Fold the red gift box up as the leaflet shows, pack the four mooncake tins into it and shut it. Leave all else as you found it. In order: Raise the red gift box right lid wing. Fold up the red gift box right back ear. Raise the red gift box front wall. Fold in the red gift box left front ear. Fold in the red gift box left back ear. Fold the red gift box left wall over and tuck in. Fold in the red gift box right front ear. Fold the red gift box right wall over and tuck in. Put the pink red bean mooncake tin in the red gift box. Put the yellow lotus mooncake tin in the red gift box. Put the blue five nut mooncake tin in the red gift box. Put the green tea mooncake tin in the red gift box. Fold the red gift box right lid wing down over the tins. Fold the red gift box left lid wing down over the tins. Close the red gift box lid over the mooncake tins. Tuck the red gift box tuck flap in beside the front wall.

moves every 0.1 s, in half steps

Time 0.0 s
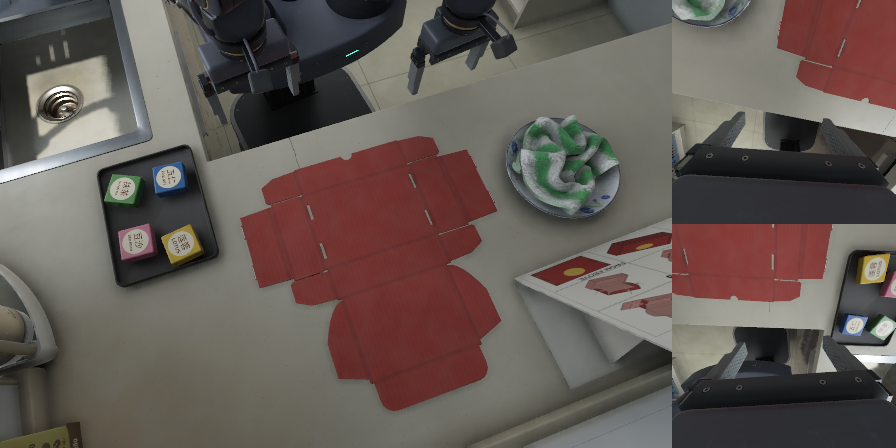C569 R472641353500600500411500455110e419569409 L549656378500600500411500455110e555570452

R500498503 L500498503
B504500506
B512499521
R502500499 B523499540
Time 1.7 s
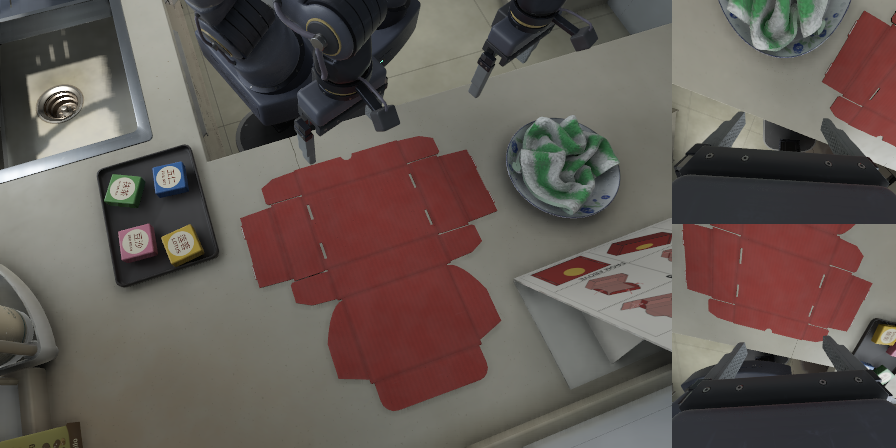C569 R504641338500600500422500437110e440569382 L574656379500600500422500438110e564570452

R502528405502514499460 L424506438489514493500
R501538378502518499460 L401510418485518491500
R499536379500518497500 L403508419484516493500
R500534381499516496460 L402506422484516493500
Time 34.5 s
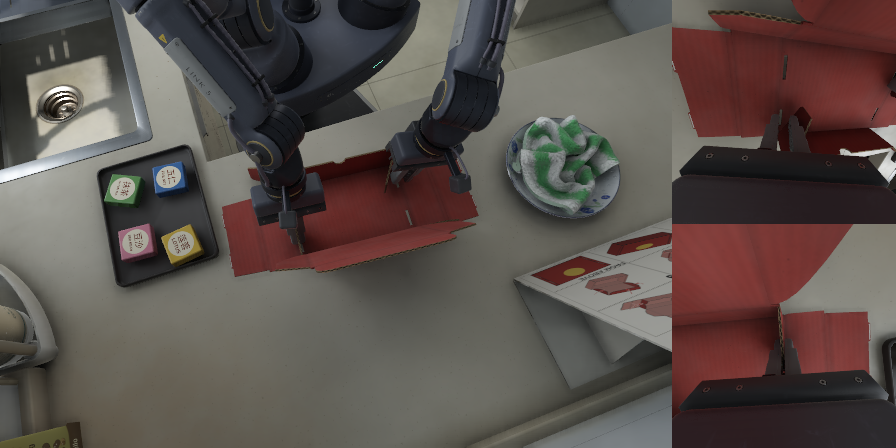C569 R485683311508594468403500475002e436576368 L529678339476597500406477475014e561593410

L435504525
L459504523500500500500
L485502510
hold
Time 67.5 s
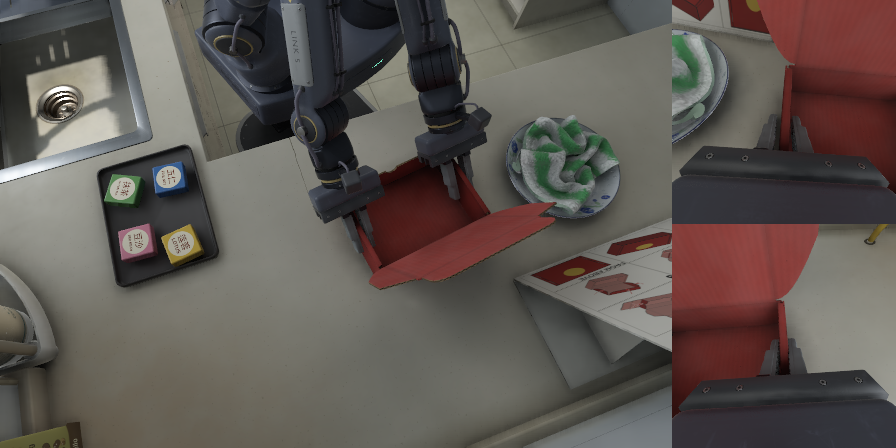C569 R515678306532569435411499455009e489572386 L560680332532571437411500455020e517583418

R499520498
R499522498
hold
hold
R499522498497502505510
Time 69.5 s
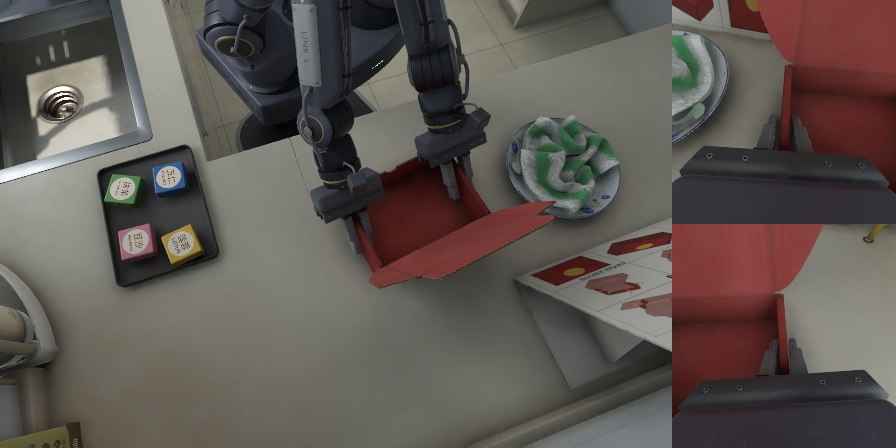C569 R514680306527571435411493455013e494574388 L560680332532571437411500455020e516583418

R500450503494502499540 L498460501496500498540
R494414502497498500540 L498428501497502500540
R464406504500490503532 L501414504500506500540
R430426500502482506500 L504416505503512500532
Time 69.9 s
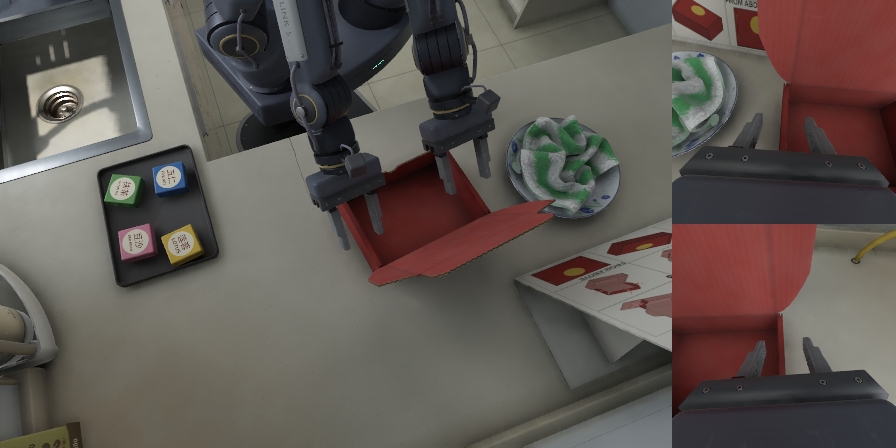C569 R512666306528570435412492453053e477567394 L560668333531570436410500456061e519577426

R413462501506474511500 L515438509507526502500
R409484502507466515500 L528452516511542504500
R412496503508460516500 L538462521512550505500e679484560
R409500502510458518500e314562472 L539462522512554505500e656502558
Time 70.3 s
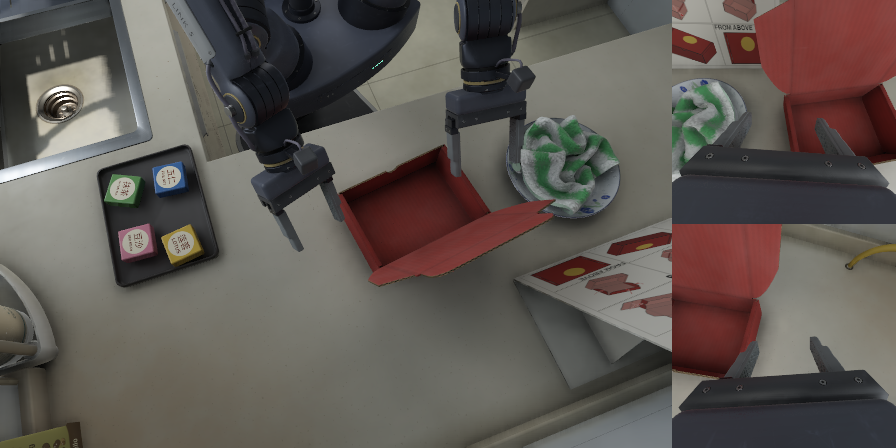C569 R493661306535576446426487434073e434569387 L565658335514575435402500480092e547570438

R403506505510456518500e334578484 L535464523514558504500e632516547
R396508505511454520500 L539464525515562506500e612526535
R391510506511452520500 L541464521515564506500
R393510505511452520500 L543468511515564506500
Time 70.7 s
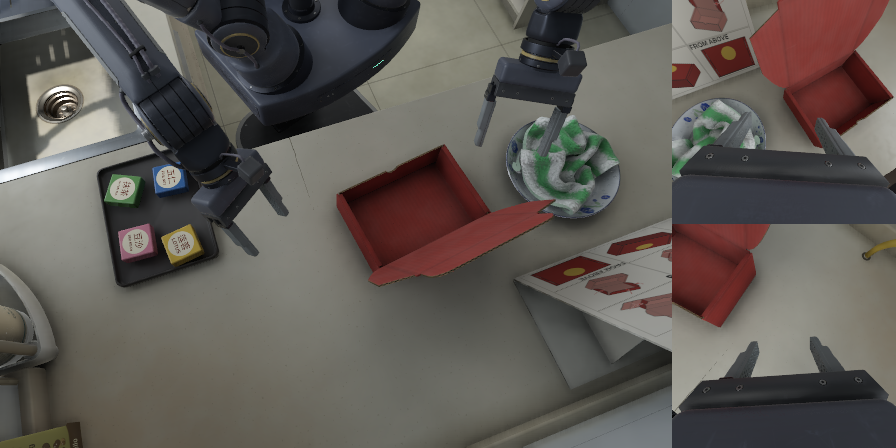C569 R472663307540585465454485413073e402587385 L573650339485581444402497522092e570575445

R393508505511454520500 L548472499515562506500
R397508504511454520500 L551476487515560506500
R404506503511458520500 L546478480515554506500
R424504503508466516500 L537482482511542504500
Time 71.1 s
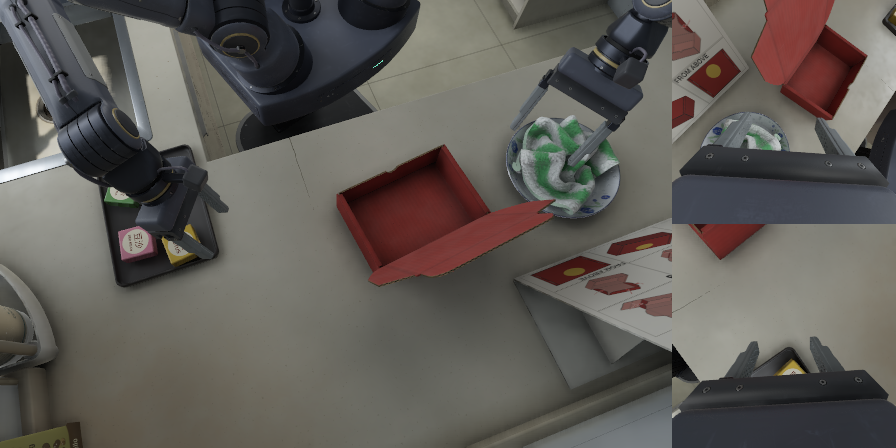C569 R451665308537592484486489402073e390601385 L583645337462585465420489559092e581587432

R443500503506474511500 L530486486508532504500
R449498503505478509500 L527488488507530502500
R447500502505478512500 L524488488507528502500
R424500503507470515500 L516492494504518502500
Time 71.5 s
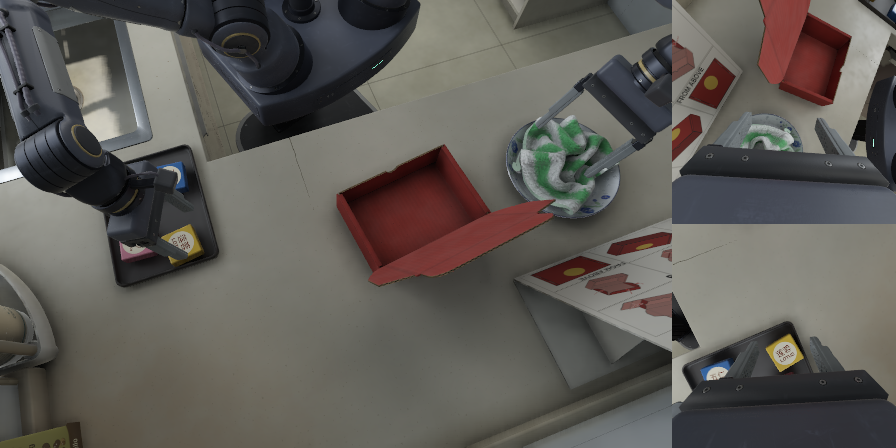C569 R439665308532595494504493400073e389604383 L589642333454586479436484575092e583602416

R399502503508462516500
R380502502509466514500
R383504500505478509500
R423502501502490506500
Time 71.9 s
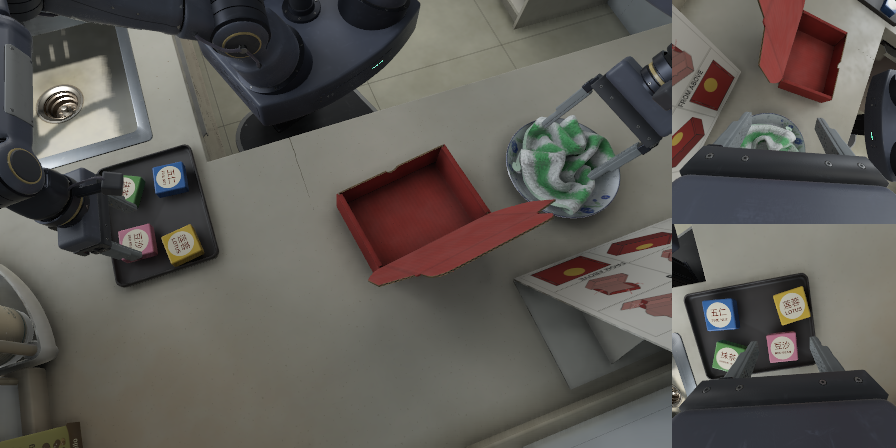C569 R417666308523597506527499404073e386608382 L589642333453586481438483577092e583605413

R468500503
hold
hold
hold
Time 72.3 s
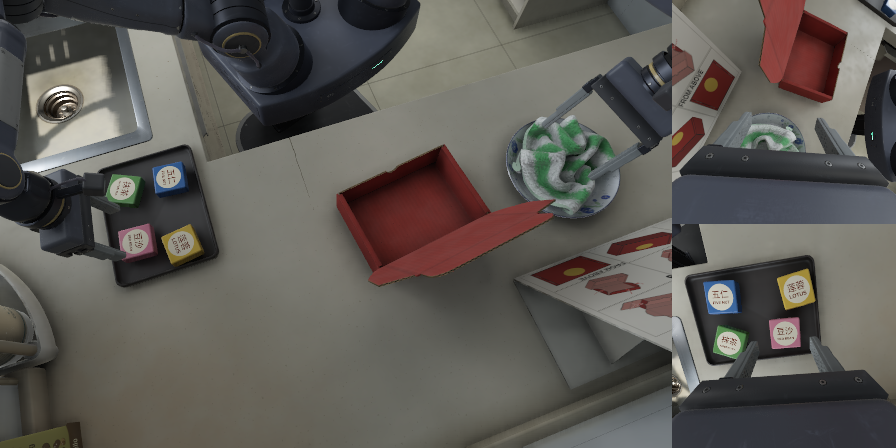C569 R413666309522597507528500404073e386609382 L590642333453586481438483577092e583605413

hold
hold
L499498506
hold
hold
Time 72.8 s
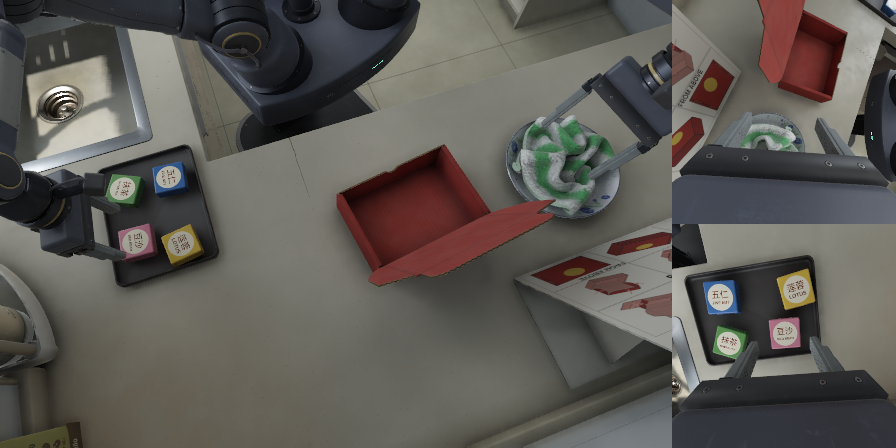C569 R413666309522597506528500404073e386608382 L589642333453586481438483577092e583604414

hold
R507534502
R513568503 L500498503
R514576504
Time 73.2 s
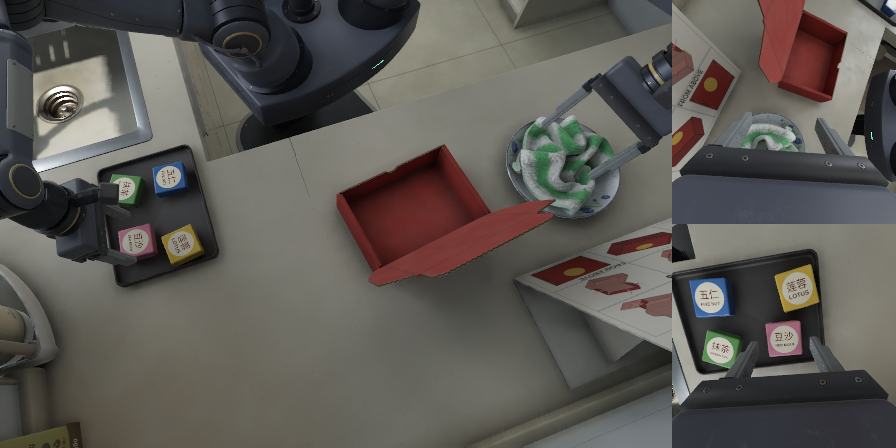C569 R414675309522597507528500404073e385611381 L589642333453586481438483577092e583604414

R512558505
R509532505
hold
hold
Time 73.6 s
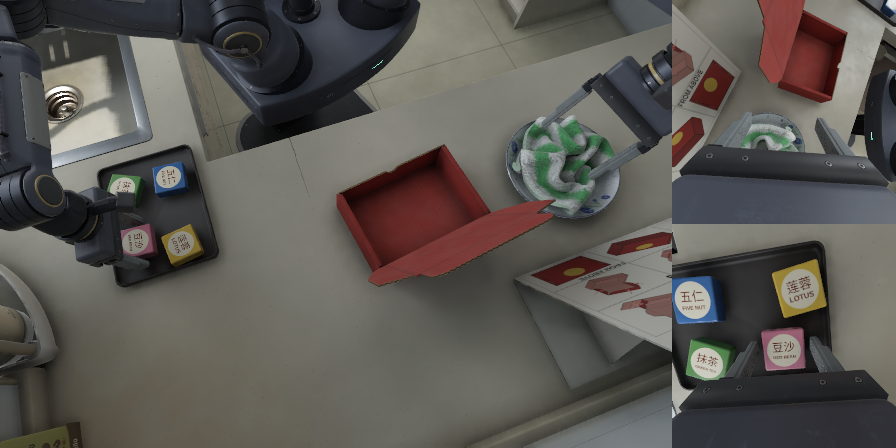C569 R416681309522597507528500404073e384615381 L589642333453586481438483577092e583604414

hold
hold
hold
R498498504
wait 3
R500498500500500500495
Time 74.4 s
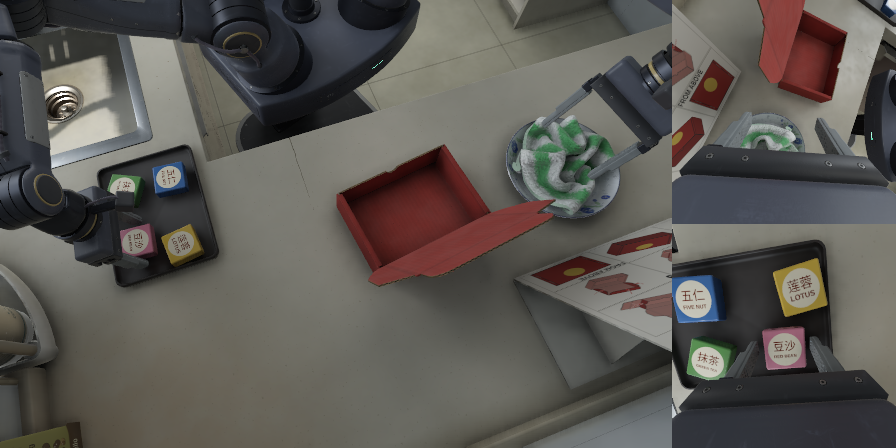C569 R416681309522597506528500404073e384614381 L589642333453586481438483577092e583604414

hold
hold
R501498504500500500495
hold
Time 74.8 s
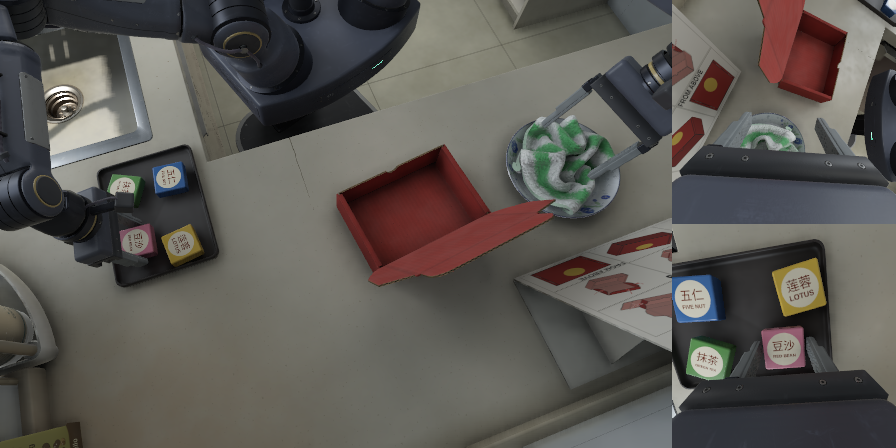C569 R415681309522597507528500404063e384615381 L589642333453586481438483577092e583604414

R500498503500500500495
hold
R500498503500500500495
hold
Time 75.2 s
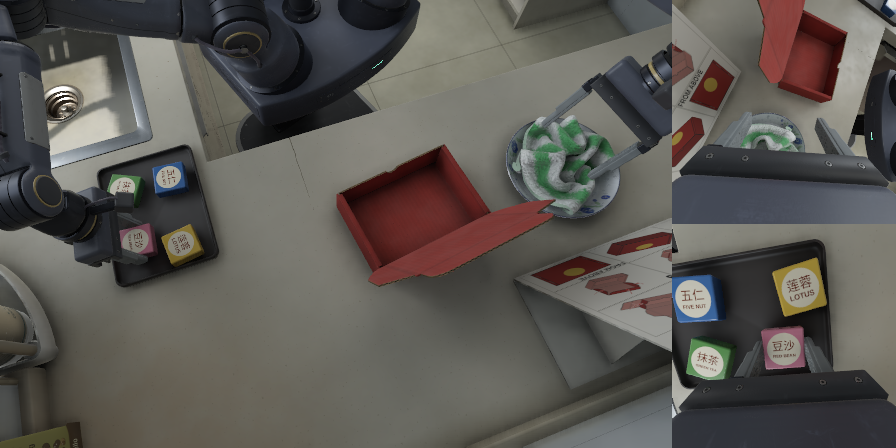C569 R415681309522597507528500404056e384615381 L589642333453586481438483577092e583604414

R501498502498500501495
hold
hold
R500498503
hold
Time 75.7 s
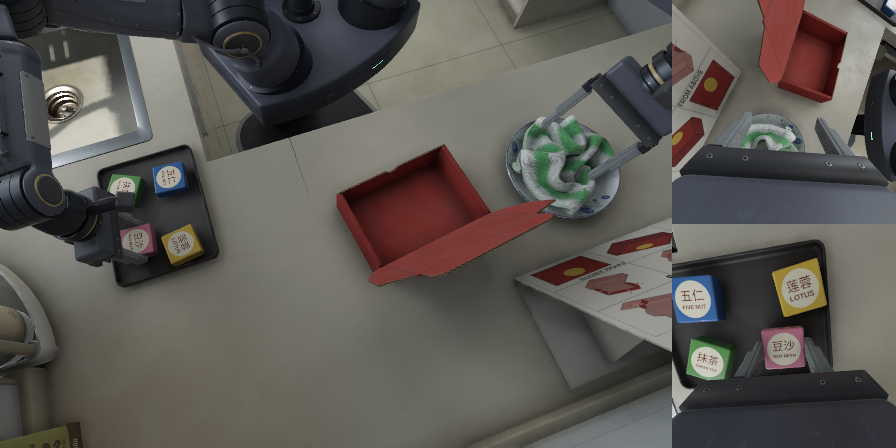C569 R416681309521597506528500404055e384614381 L589642333453586481438483577092e583604414

hold
R504466505500500500505
R513434510500502500500
R547420529500510500500
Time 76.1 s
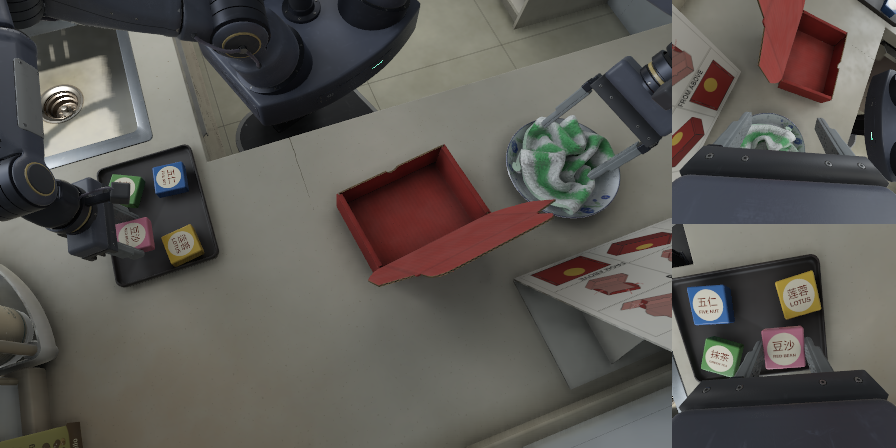C569 R417673310521598506527500404055e385611382 L589642333453586481438483577092e583604414

R582430546500520500500e522444533
R606440553500532500500
R612448551500542497500
R616454547500546497500
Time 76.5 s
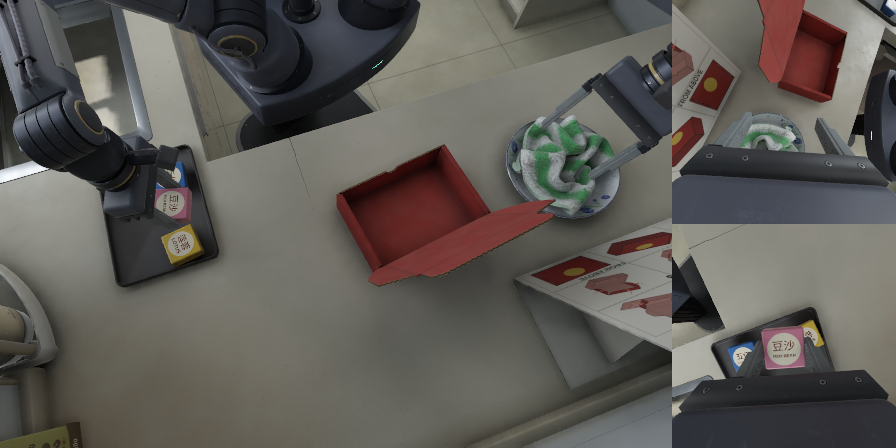C569 R439662320522598500503500400055e391598389 L590642333453586481438483577092e583604414

R618460543502546499500
R626464537502548499500e558438507
R626470531499548498500e560444497
R630476526499548498500e572442490
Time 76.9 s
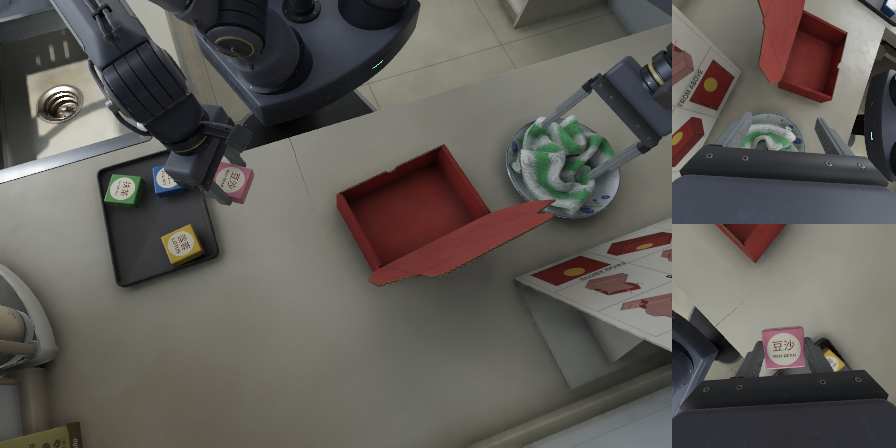C569 R464655326521598493469500405055e403585392 L589642333453586481438483577092e583604414

R629482521499546498500e587440483
R629488513500546497500e603442480
R633490507500546497500
R632496503499546498500
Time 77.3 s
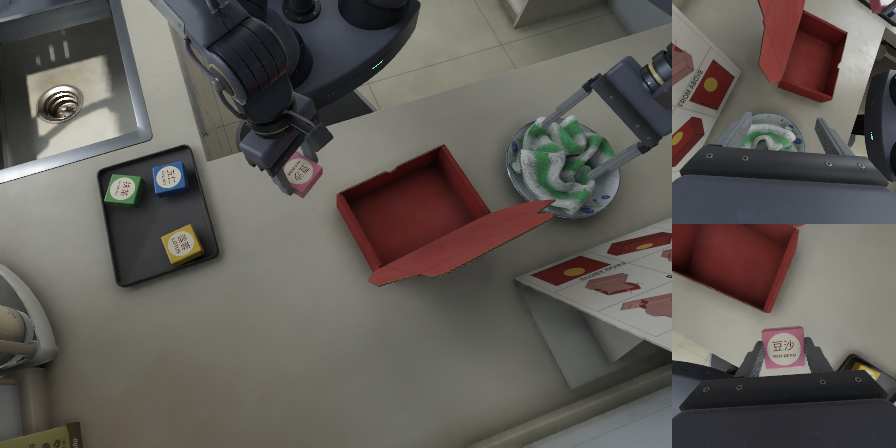C569 R491653328518598487440500420055e424572388 L590642333453586481438483577092e583604414

R629502500499544498500
R633506492499544498500
R632510487499542498500
R629514484499538498500
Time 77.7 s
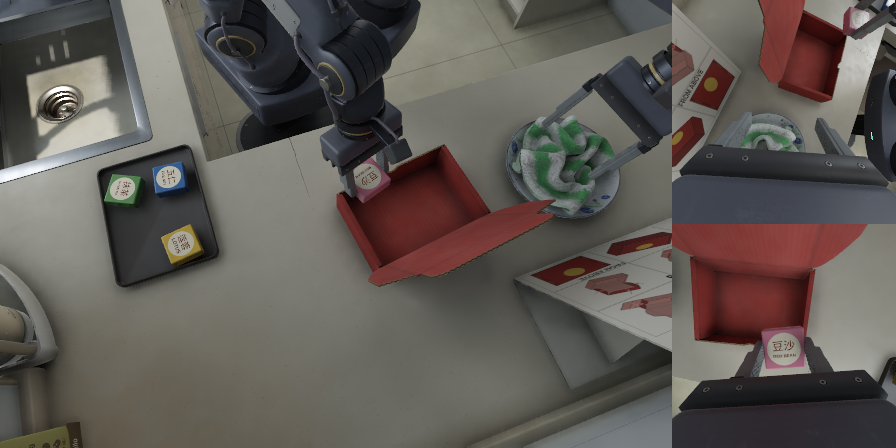C569 R518656326512598482419500442055e456566387 L590642333453586481438483577092e583604414

R627518481499534498500
R622520478499524498500
R615526476499514498500
R590540480499506498500
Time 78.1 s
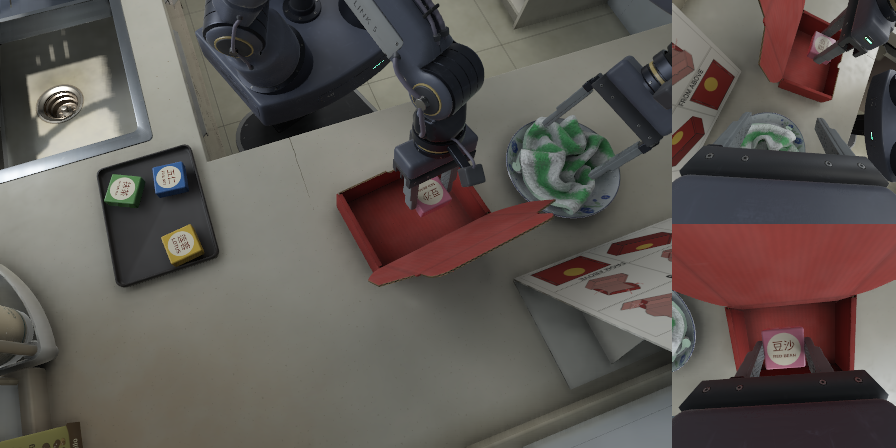C569 R542662322509598481411500455055e484571385 L590642333453586481438483577092e583604414

R561556486
R531570493
R509576495e543528486
R499564498
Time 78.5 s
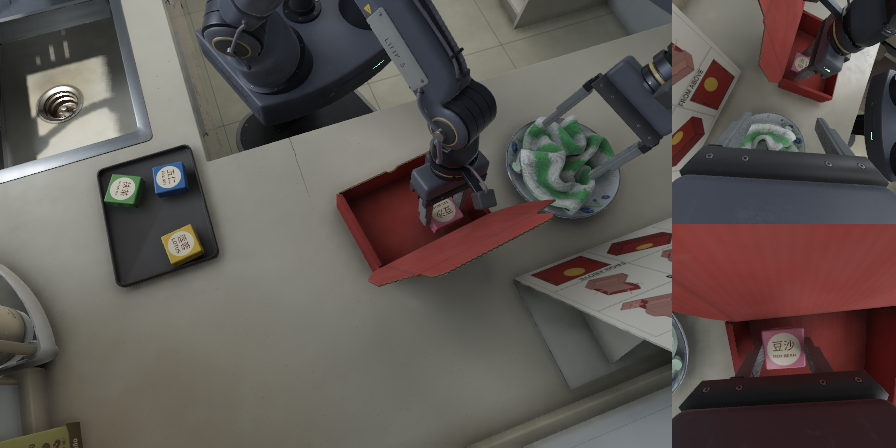C569 R548677320510598480410500456055e496577381 L590642333453586481438483577092e583604414

R497548500
R500522500
hold
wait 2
R498498501500500500518
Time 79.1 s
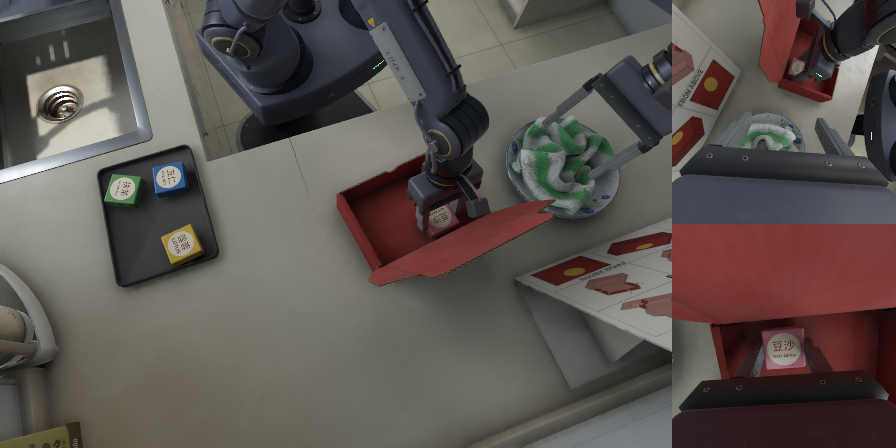C569 R548682320510598480410500455055e499579380 L590642333453586481438483577092e583604414

hold
hold
hold
hold
hold
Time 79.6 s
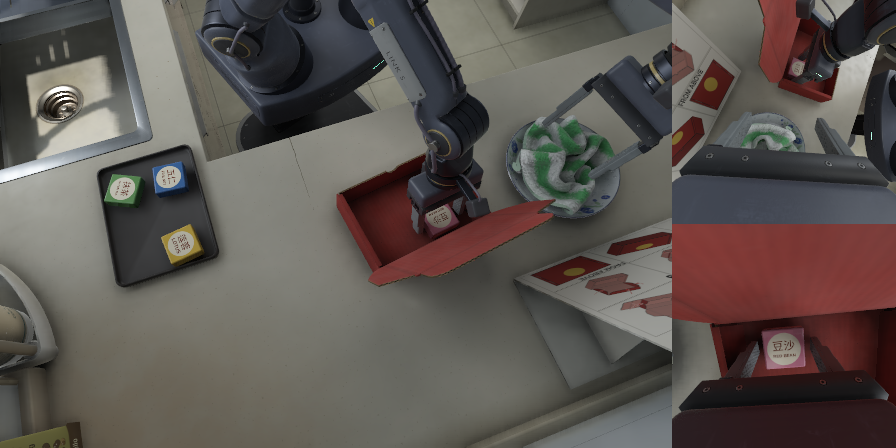C569 R548682320510598480410500455073e499579380 L590642333453586481438483577092e583604414

R498474501
R498434501
R479412499
R446418498
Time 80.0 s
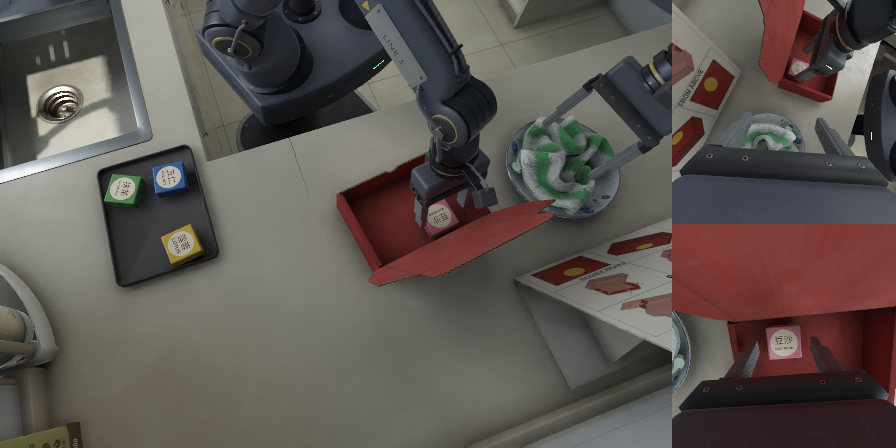C569 R547671320510597480410500455073e494576382 L590642333453586481438483577092e583604414

R410444491
R386468490
R375488489
R373494490
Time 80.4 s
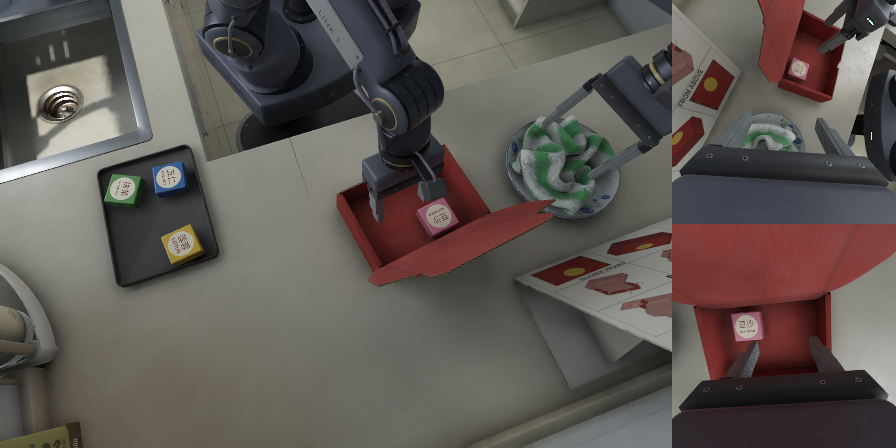C569 R526663318510597480411500455073e475569383 L590642333453586481438483577092e583604414

R372496489
R373498490
R372500489
R372500489
